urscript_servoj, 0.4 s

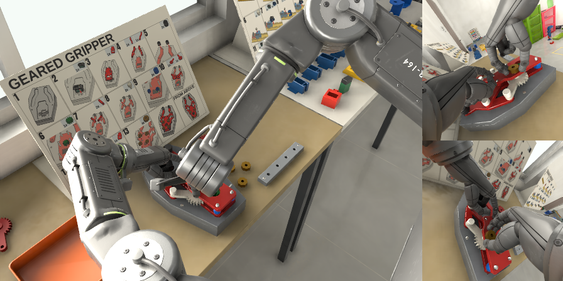R joints 118 3 -131 103 88 -77 143, 494 -49 78, 0 0 -100, 65 -76 0, 20, tips 13 24 104, 20 55 105, 5 56 106, -8 34 55, -18 33 50. L joints 79 3 -90 32 138 -80 -74, 557 -42 53, -32 -17 -93, 14 97 -22, 0, tips 27 -65 79, 25 -93 102, 4 -33 53, -8 -32 49, -19 -32 46. Torso joints 604. Base. Camera 200 315 701, 40 -57 -72, -81 -59 1
servoj([2.0668, 0.0525, -2.2838, 1.7925, 1.5299, -1.3395, 2.4889]) # right
rq_move(193) # right
set_thumb([0.013, 0.024, 0.104]) # right
set_index([0.020, 0.055, 0.105]) # right
set_middle([0.005, 0.056, 0.106]) # right
set_ring([-0.008, 0.034, 0.055]) # right
set_little([-0.018, 0.033, 0.050]) # right
servoj([1.3817, 0.0472, -1.5793, 0.5595, 2.4090, -1.4021, -1.2892]) # left
rq_move(255) # left
set_thumb([0.027, -0.065, 0.079]) # left
set_index([0.025, -0.093, 0.102]) # left
set_middle([0.004, -0.033, 0.053]) # left
set_ring([-0.008, -0.032, 0.049]) # left
set_little([-0.019, -0.032, 0.046]) # left
set_torso([0.604])
set_base([0.000, 0.000, 0.0000])

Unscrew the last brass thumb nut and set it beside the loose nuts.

servoj([2.0708, 0.3118, -2.2912, 2.0390, 1.0489, -1.0190, 1.9886]) # right
rq_move(254) # right
set_thumb([0.014, 0.033, 0.102]) # right
set_index([0.019, 0.053, 0.104]) # right
set_middle([0.005, 0.052, 0.103]) # right
set_ring([-0.008, 0.034, 0.052]) # right
set_little([-0.017, 0.033, 0.048]) # right
servoj([1.3797, 0.0409, -1.5857, 0.5504, 2.4021, -1.4013, -1.2901]) # left
set_index([0.022, -0.087, 0.104]) # left
set_ring([-0.008, -0.032, 0.050]) # left
set_little([-0.018, -0.032, 0.046]) # left
set_base([0.000, 0.000, -0.0001])
